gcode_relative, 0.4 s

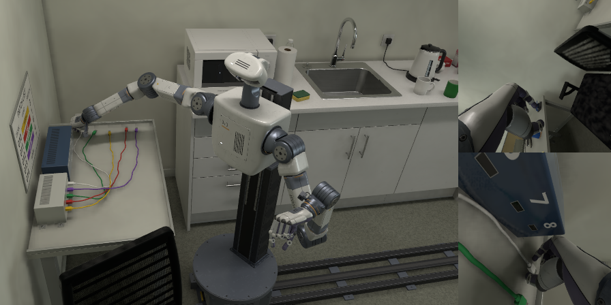R 305 -879 15, -44 -34 -83, 62 -79 0, 15, tips 15 26 125, 15 68 125, 6 44 75, -10 40 66, -21 39 59. L 399 451 277, 58 22 -78, -73 56 -39, 15, tips 15 -26 124, 15 -69 125, 6 -44 74, -10 -41 66, -22 -39 59. Base. Camera 1280 929 1303, -63 -52 -57, -68 73 8

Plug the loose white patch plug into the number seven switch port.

T1 G91 G1 X-0.5 Y-0.6 Z-0.1 A0.0 B0.0 C0.0 S15.1
T1 M100 (index) 0.2 -0.4 1.0
